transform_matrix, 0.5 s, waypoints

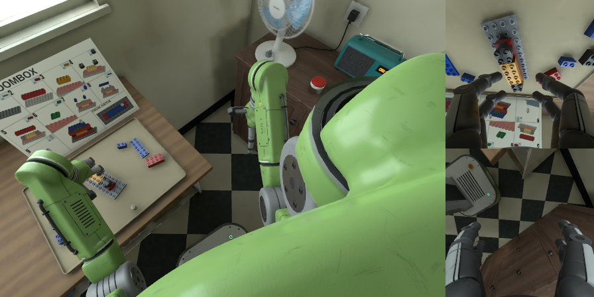R 359 -331 917, 3 1 -100, 89 -45 2, 126, tips 18 -74 147, 18 74 147, -18 74 147, -18 -74 147. L 523 223 890, 39 10 -92, -27 96 -1, 55, tips 19 34 147, 18 -38 146, -18 -32 147, -18 32 147. Base. Camera 86 -35 1538, 39 -25 -89, -54 -84 0
right matrix: 0.446 0.894 0.034 0.359 0.894 -0.447 0.014 -0.331 0.028 0.025 -0.999 0.917; gripper: 0.126; thumb: 0.018 -0.074 0.147; index: 0.018 0.074 0.147; middle: -0.018 0.074 0.147; ring: -0.018 -0.074 0.147
left matrix: -0.881 -0.269 0.389 0.523 -0.249 0.963 0.103 0.223 -0.403 -0.006 -0.915 0.890; gripper: 0.055; thumb: 0.019 0.034 0.147; index: 0.018 -0.038 0.146; middle: -0.018 -0.032 0.147; ring: -0.018 0.032 0.147
base: 0.000 0.000 0.000

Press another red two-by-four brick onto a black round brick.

right matrix: 0.446 0.894 0.035 0.360 0.894 -0.447 0.013 -0.331 0.027 0.026 -0.999 0.917
left matrix: -0.870 0.279 0.406 0.551 0.252 0.960 -0.120 0.287 -0.423 -0.002 -0.906 0.875; gripper: 0.050; thumb: 0.019 0.033 0.147; index: 0.018 -0.034 0.146; middle: -0.018 -0.033 0.147; ring: -0.018 0.033 0.147
